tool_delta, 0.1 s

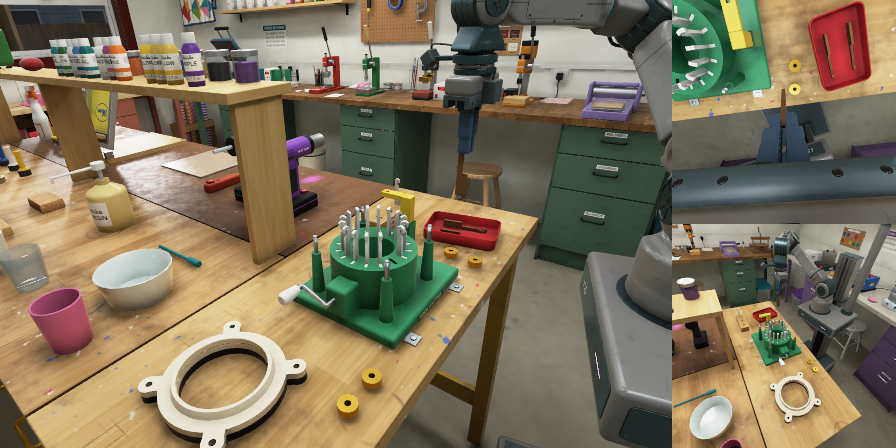R 224 198 695, 0 100 0, 66 0 75, 4. Camera 1312, -2 44 90, 100 4 0

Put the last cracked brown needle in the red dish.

R495555532500500490496
